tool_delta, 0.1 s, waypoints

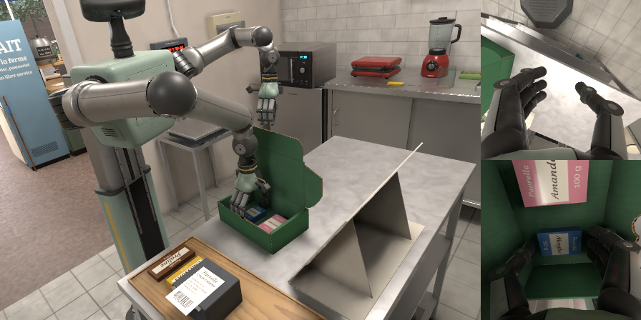R -26 614 880, 1 100 0, -77 1 -64, 88, tips 0 -53 145, 23 52 147, 0 52 147, -23 52 147. L 70 431 1219, -8 99 -15, 41 17 89, 46, tips 0 33 145, 23 -31 146, 0 -31 147, -23 -31 146. Base. Camera 1516, -5 44 90, 99 11 0

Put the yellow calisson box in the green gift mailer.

R502522435500500513531t500484501i500517500m500517500r500517500 L500500500t500500500i500501500m500499500r500500500 B500500500
